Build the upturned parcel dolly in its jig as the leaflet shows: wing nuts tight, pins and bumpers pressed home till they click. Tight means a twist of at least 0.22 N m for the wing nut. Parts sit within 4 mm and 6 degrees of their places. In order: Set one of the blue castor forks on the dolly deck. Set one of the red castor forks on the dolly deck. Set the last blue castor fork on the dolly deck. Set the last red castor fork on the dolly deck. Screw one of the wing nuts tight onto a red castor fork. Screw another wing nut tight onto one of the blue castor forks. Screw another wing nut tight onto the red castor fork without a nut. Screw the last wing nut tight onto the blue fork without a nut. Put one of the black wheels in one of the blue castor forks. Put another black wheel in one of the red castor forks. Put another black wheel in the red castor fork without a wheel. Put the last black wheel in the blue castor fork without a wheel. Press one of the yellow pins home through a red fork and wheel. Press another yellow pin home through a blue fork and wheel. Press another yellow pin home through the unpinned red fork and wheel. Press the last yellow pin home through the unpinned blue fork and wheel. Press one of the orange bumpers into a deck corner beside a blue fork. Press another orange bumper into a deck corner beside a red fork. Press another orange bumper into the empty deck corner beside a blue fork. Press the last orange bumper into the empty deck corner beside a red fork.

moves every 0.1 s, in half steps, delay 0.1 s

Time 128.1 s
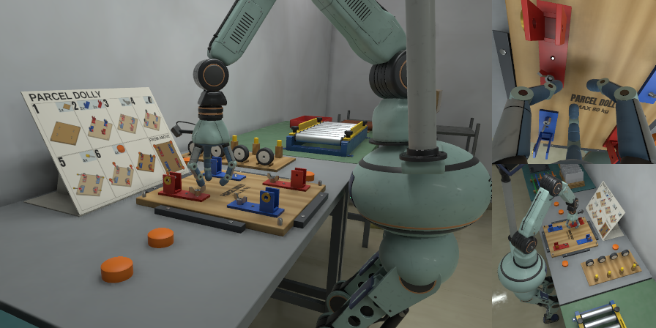C514 R479563468500600500570500572045t500471647i527516647m473515647e532434484

R484516475t500499500
R471508507t500499500
R473502529t500499500
R485500540
R506500540
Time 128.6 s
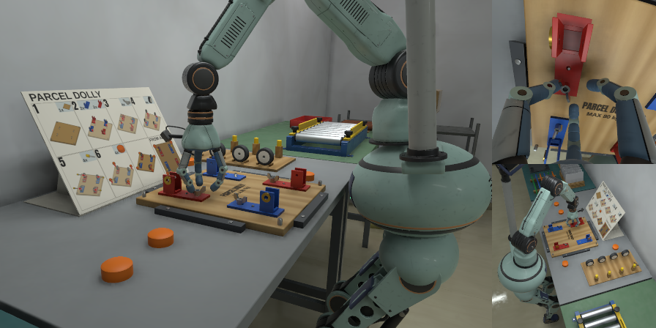C514 R474566465501600500569500572046t500469647i527516647m473515647e528438482

R527500534
R540498515
R541496498t500504499
R516488483
R488482472t500504498
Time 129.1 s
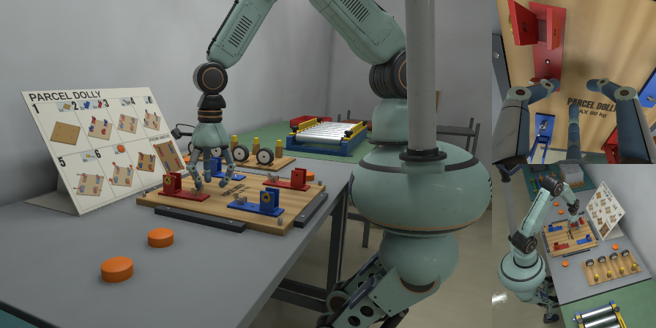C514 R480566471500600500570500572047t500467647i527516647m473515647e531434486

R484496459
R493516454t500499500
R482516476t500498501
R471506507
R473502529
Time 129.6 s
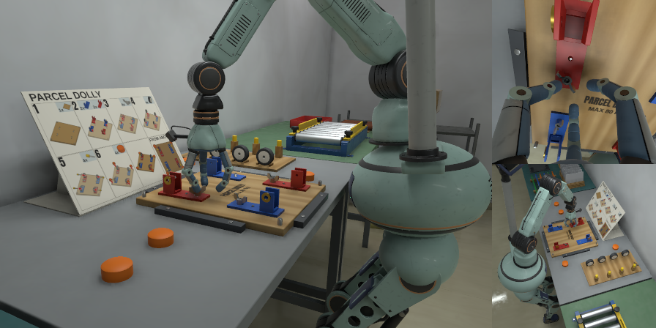C514 R477566462500600500569499572045t500470646i527516647m473515647e530437481

R487500539
R506500540
R525500536
R540500515t500503499
R543498498t500504499
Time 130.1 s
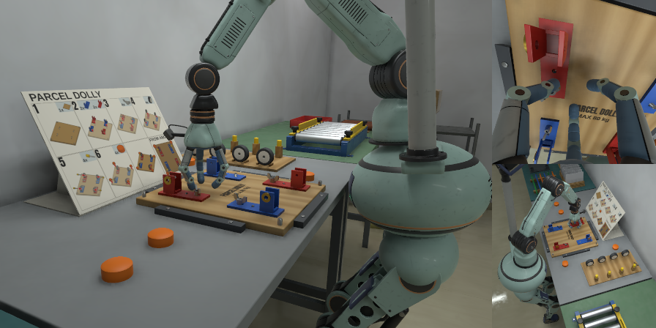C514 R476566471500600500569500572048t500466647i527516647m473515647e529437486

R529498493t500505499
hold
hold
hold
R486490488
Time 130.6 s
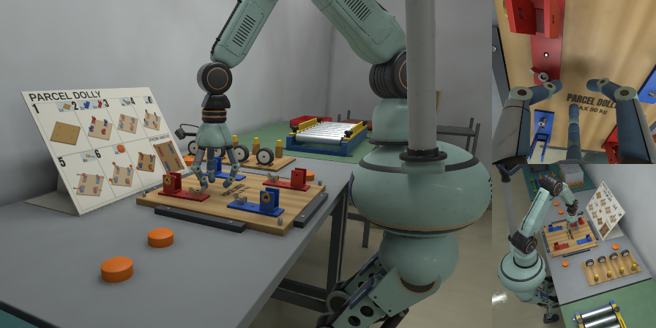C514 R482566471500600500570500572045t500471646i527516647m473515647e532434485

R476484474
R481498458t500498500
R492516452
R482516476t500498501
R471506507
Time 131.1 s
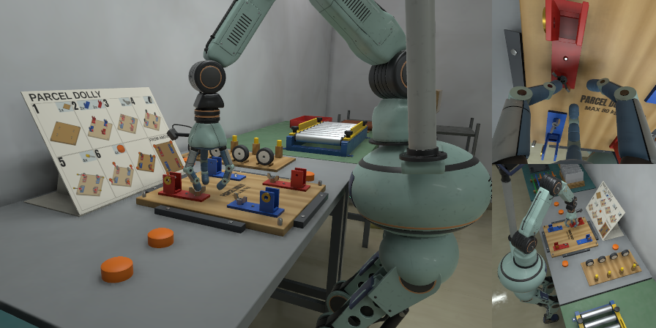C514 R478566463501600500569499572045t500470646i527516647m473515647e530436481

R473502529
R487500539
R508500539
R527500534
R540500515t500503499
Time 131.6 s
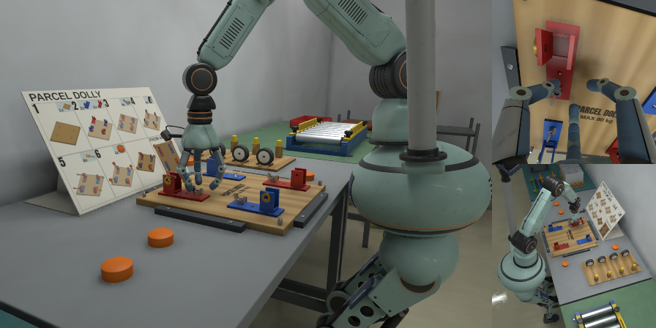C514 R474567469500600500569500572047t500467648i527516647m473515647e528438484

R539496497
R516488483t500504498
R488480474
R484496459t500501499
R492516452t500499500
